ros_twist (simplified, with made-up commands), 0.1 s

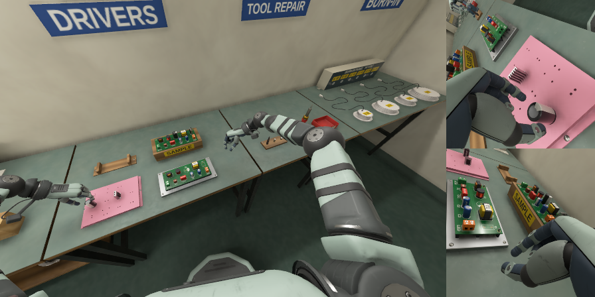R 599 -106 107, -32 30 -90, 48 87 12, 4, tips 13 27 104, 13 51 106, 6 37 62, -9 34 55. L 442 505 63, 0 0 -100, -25 97 0, 24, tips 13 -14 105, 13 -65 106, 5 -36 62, -8 -34 55. Base. Camera 133 -9 651, 65 -10 -76, -14 -99 0

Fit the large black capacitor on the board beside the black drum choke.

right_twist: {linear: {x: 0.000, y: 0.000, z: 0.000}, angular: {x: 0.00, y: 0.00, z: 0.00}}
right_gripper: {position: 0.004}
right_thumb: {thumb_x: 0.000, thumb_y: 0.000, thumb_z: 0.000}
right_index: {index_x: 0.000, index_y: 0.000, index_z: 0.000}
right_middle: {middle_x: 0.000, middle_y: 0.000, middle_z: 0.000}
right_ring: {ring_x: 0.000, ring_y: 0.000, ring_z: 0.000}
left_twist: {linear: {x: 0.000, y: -0.010, z: -0.001}, angular: {x: 0.00, y: 0.00, z: 0.00}}
left_gripper: {position: 0.024}
left_thumb: {thumb_x: 0.000, thumb_y: 0.000, thumb_z: 0.000}
left_index: {index_x: 0.000, index_y: 0.000, index_z: 0.000}
left_middle: {middle_x: 0.000, middle_y: 0.000, middle_z: 0.000}
left_ring: {ring_x: 0.000, ring_y: 0.000, ring_z: 0.000}
cmd_vel: {linear: {x: 0.000, y: 0.000}, angular: {z: 0.00}}
